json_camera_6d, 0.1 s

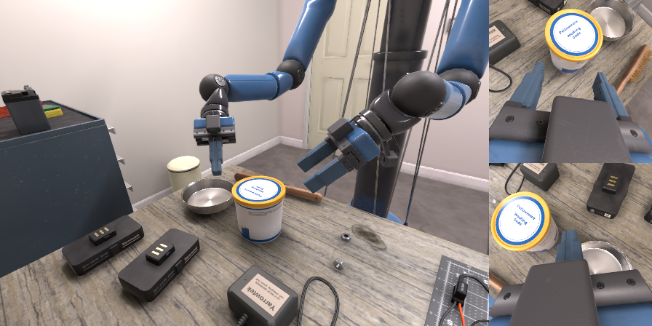R -62 13 545, 8 92 -38, -100 8 -2, 0. L 127 21 478, -73 60 33, 6 -43 90, 73. Camera 367, -6 -90 -42
{"right": {"position": [-0.062, 0.013, 0.545], "rotation": [-0.014, -0.384, -0.923, -0.997, 0.076, -0.017], "gripper": 0.000}, "left": {"position": [0.127, 0.021, 0.478], "rotation": [-0.686, -0.674, -0.275, 0.056, -0.426, 0.903], "gripper": 0.073}}

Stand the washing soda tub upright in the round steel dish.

{"right": {"position": [-0.060, 0.020, 0.548], "rotation": [-0.014, -0.384, -0.923, -0.997, 0.077, -0.017], "gripper": 0.001}, "left": {"position": [0.127, 0.027, 0.481], "rotation": [-0.686, -0.673, -0.276, 0.056, -0.427, 0.903], "gripper": 0.073}}
